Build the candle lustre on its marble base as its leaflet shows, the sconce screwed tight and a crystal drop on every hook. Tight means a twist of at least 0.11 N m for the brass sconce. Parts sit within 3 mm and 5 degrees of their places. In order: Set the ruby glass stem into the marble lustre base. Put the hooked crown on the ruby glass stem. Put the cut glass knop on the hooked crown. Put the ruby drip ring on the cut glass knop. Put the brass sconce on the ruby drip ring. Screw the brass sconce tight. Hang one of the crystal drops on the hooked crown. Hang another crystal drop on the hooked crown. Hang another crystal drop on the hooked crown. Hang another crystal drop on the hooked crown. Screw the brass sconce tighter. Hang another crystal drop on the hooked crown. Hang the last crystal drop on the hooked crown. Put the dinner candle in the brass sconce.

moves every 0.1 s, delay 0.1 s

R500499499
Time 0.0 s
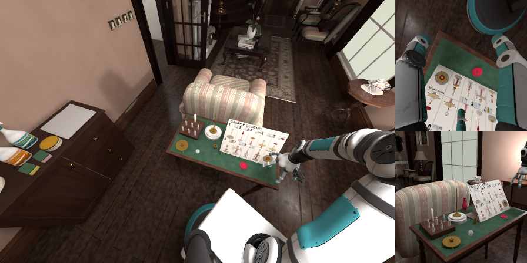C556 R620695312500600500427500568158t500410647i585472647m553573647r447573647l415472647e587549264

B500504500
B502514500
B504527500
B505540500
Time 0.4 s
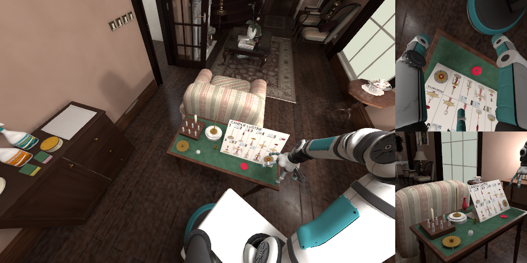C556 R620695313500600500427500568158t500410647i585472647m553573647r447573647l415472647e587549264

B506550501
B507556501
B507559500
B507559500
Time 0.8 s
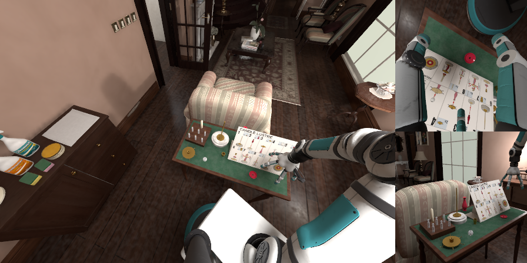C556 R620695312500600500427500568158t500410647i585472647m553573647r447573647l415472647e587549264

B506555501
B505548501
B504538500
B503526500
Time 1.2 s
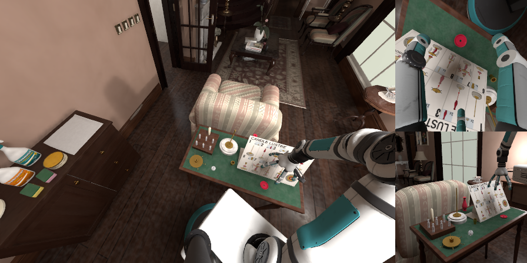C556 R621695311500600499427500568158t500410647i585472647m553573647r447573647l415472647e589548261

B502513500
hold
hold
hold
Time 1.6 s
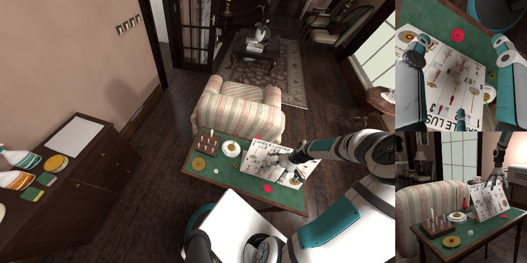C556 R621695311500600500427500568158t500410647i585472647m553573647r447573647l415472647e587549263

hold
hold
hold
hold
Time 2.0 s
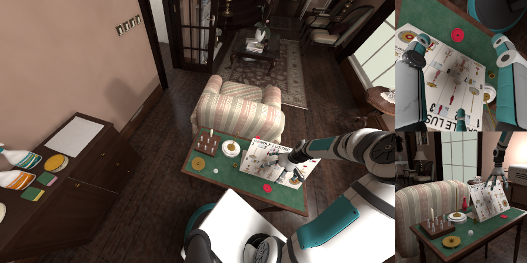C556 R620695312500600500427500568158t500410647i585472647m553573647r447573647l415472647e587549264

R498493508500497500500t500501500i499500500l501500500
R496487520500494500500t500504500i496501500m498497500r502497500l504501500
R495482533500490500500t500507500i493502500m496494500r504494500l507502500
R495481541500487500500t500509500i491503500m494492500r506492500l509503500
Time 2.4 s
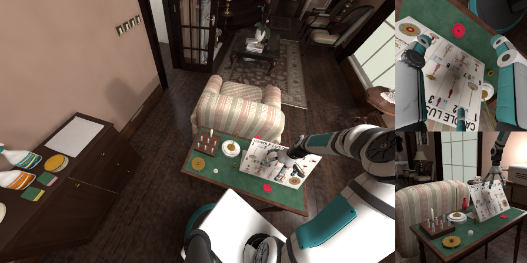C556 R619691318500600499423500564158t500413647i582473647m551571647r449571647l418473647e585549265

R495483545500485500500t500510500i491503500m494492500r506492500l509503500
R497486546501484500500t500508500i490503500m494491500r506491500l510503500
R499489547501483501500t500506500i490503500m494491500r506491500l510503500
R500492547501483501500t500505500i490504500m494491500r506491500l510504500
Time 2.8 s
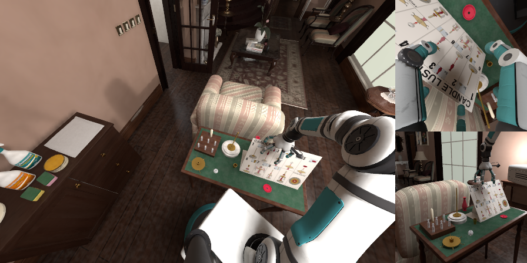C556 R618685339500600500410500544133t500425647i570477647m544560647r456560647l430477647e583552271

R501494548501483500500t500506500i490504500m493491500r506491500l510504500
R502495548501484500500t500507500i490504500m493491500r507491500l510504500
R503496548501484500500t500508500i490503500m493491500r507491500l510503500
R505498547501484500500t500508500i489503500m494491500r507491500l511503500
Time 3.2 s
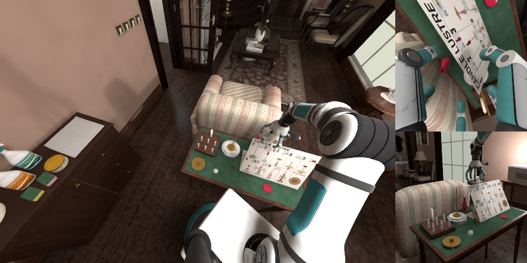C556 R618683360500600500402500520110t500433647i558481647m536549647r464549647l442481647e584561281

R505507545501483500500t500508500i489503500m493491500r507491500l511503500
R505518541501483500500t500509500i489504500m493491500r507491500l511504500
R505528533501485500500t500509500i489504500m493491500r507491500l511504500
R504533525501487499500t500509500i489504500m493491500r507491500l511504500
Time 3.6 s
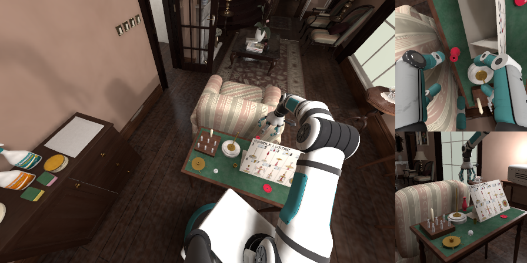C556 R620688380499600499400499495085t500443647i546485647m528538647r472538647l454485647e586578292

R503529516501490499500t500510500i494502500m497495500r503495500l506502500
R501521509501493500500t500510500i494502500m497495500r503495500l506502500
R501510503t500511500m498497500
R500503499t500506500
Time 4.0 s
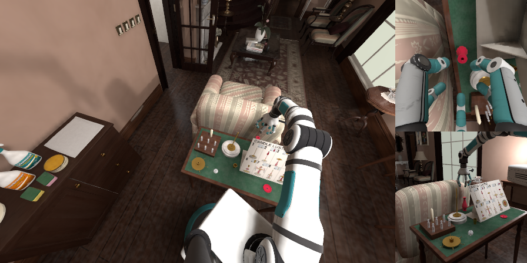C556 R621699386500600499402499481065t500456647i537488647m523531647r477531647l463488647e587595299

Rt500506500
Rt500503498i495501498m497496498r503496498l505501498
Rt500507498i491503497m494492497r506492497l509503497
Rt500501500i501500500m500501500r500501500l499500500
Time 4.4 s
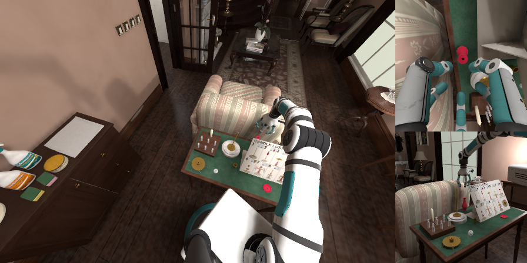C556 R621700386500600500402500481054t500463646i533489646m520528646r480528646l467489646e587596299

R500498498t500500501i503499501m502503501r498503501l497499501
R500497497
hold
hold
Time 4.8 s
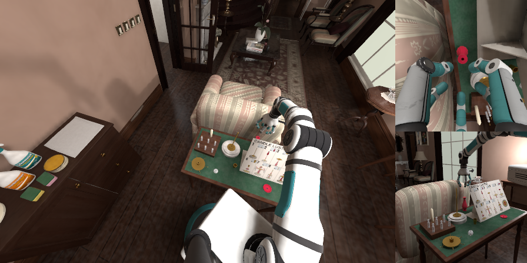C556 R621699386500600500402500481055t500464647i533489646m521529646r479529646l467489646e587595299

hold
R500501498
R500507498e500511501
R500515498e500520501
R500521499e500526501
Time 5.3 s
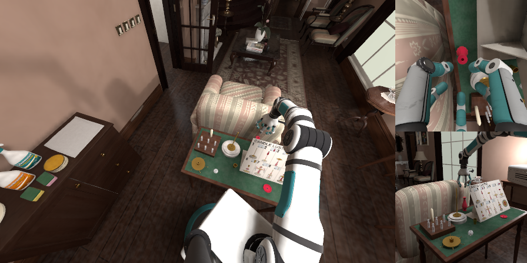C556 R621700386500600500402500481055t500464647i534489646m521529646r479529646l466489646e587595299

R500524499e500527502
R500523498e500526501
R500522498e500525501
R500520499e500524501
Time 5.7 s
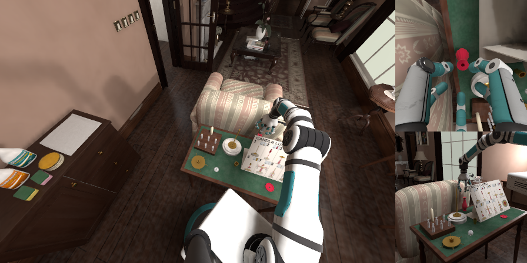C556 R621701386500600500402500481055t500464647i534489646m521529646r479529646l466489646e587596299

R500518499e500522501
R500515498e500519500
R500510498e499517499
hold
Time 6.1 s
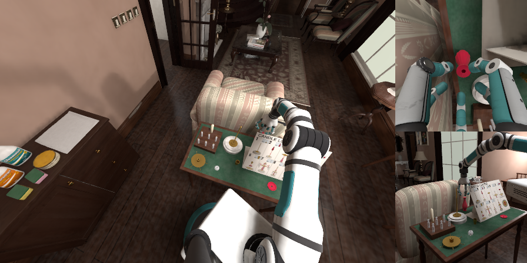C556 R621701386500600500402500481055t500464647i534489646m521529646r479529646l466489646e587596299

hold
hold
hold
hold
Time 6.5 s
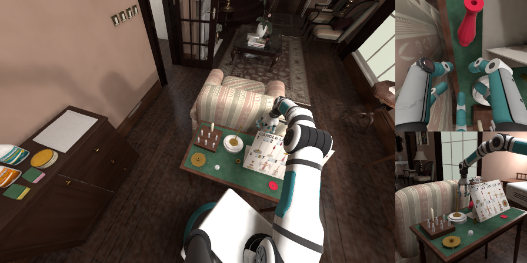C556 R621699386500600500402500481055t500464647i534489646m521529646r479529646l466489646e587595299

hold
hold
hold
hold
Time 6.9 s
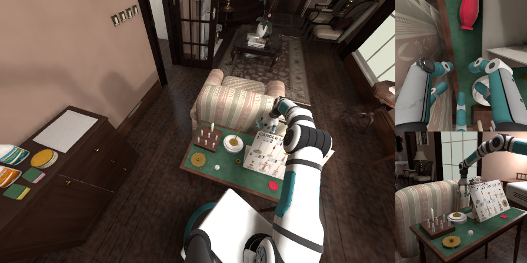C556 R621699386500600500402500481055t500464647i534489646m521529646r479529646l466489646e587595299

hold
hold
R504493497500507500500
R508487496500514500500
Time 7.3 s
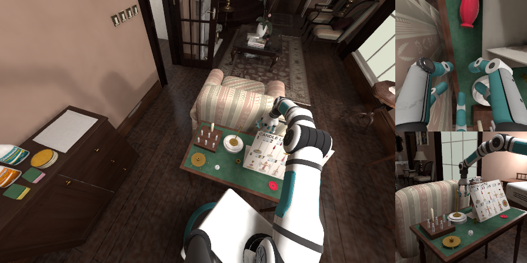C556 R621699386500600500402500481055t500464647i534489646m521529646r479529646l466489646e587595299

R511484495500517500500
R511484495500518500500
R511483495500519500500
R510483495500519500500
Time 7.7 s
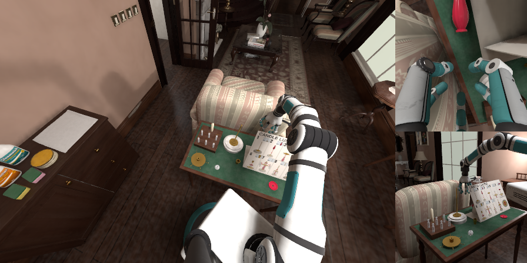C556 R626693385500600500400500509055t500464647i534489646m521529646r479529646l466489646e589591297

R510484495500519500500
R511483495500519500500
R511483495500518500500
R511484495500518500500
